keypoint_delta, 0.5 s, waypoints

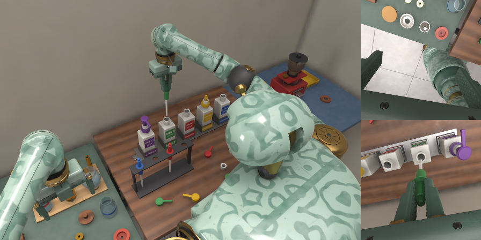R -43 667 843, 0 100 0, -85 0 -53, 13. L -274 664 361, 0 100 0, 79 0 61, 110. Base. Camera 993, 1 71 71, 100 -2 0

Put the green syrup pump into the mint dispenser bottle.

R499590497495499498504499503 L500500500
